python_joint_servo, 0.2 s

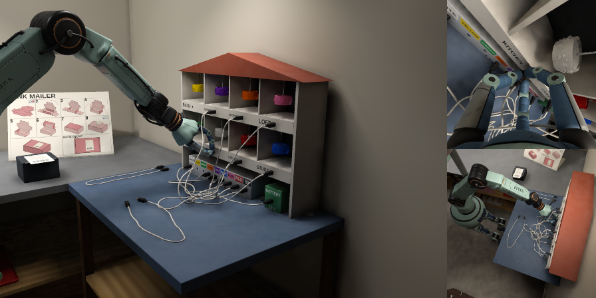R joints -12 35 87 91 -15 -20, 712 92 127, 75 -9 -65, 22 -90 38, 9, tips 0 -7 146, 13 7 147, -10 12 146. Torso joints 208. Base. Camera -17 -975 454, 58 78 -24, 80 -59 1
arm.servo_j([-0.206, 0.603, 1.520, 1.591, -0.266, -0.356])
arm.gripper.move(0.009)
arm.move_thumb(0.000, -0.007, 0.146)
arm.move_index(0.013, 0.007, 0.147)
arm.move_middle(-0.010, 0.012, 0.146)
torso.move(0.208)
base.move(0.000, 0.000, 0.000)

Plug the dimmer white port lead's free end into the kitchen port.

arm.servo_j([-0.159, 0.601, 1.527, 1.382, -0.137, -0.254])
arm.gripper.move(0.000)
arm.move_thumb(0.000, 0.007, 0.138)
arm.move_middle(0.004, -0.005, 0.135)
